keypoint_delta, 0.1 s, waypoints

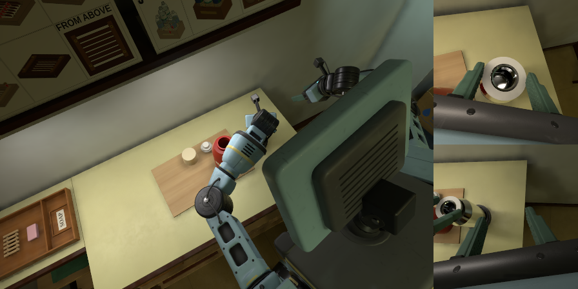R 247 763 622, -42 78 46, 74 1 67, 60. L 80 844 575, -3 78 63, 100 1 4, 65. Base. Camera 1853, -9 87 48, 99 10 0

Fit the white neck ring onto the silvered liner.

R499501499 L500510493491489512510489513 B500500500
